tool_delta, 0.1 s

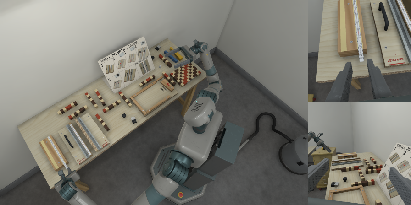R 149 1167 967, -89 7 -45, -43 19 88, 128. L -513 1368 237, -41 77 50, 77 0 63, 32. Base. Camera 1472, 2 88 47, 100 -2 0

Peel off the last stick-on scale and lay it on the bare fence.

R500500500 L502503521 B500500500
